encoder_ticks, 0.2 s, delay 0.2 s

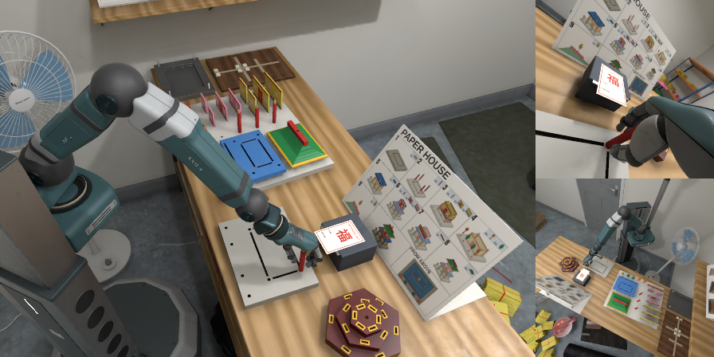R joints 79 41 102 -3 -4, 194 -604 66, -3 -7 -100, 25 -97 6, 22, tips 15 29 124, 24 65 125, 6 66 125. Torso joints 611. Base. Camera -347 -732 928, 64 27 -72, 40 -92 1
2943,2509,3213,2010,2005,22,15,29,124,24,65,125,6,66,125,611,0,0,2048

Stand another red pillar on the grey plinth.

2931,2410,3227,2097,2007,23,15,28,124,24,65,125,6,66,125,611,0,0,2048
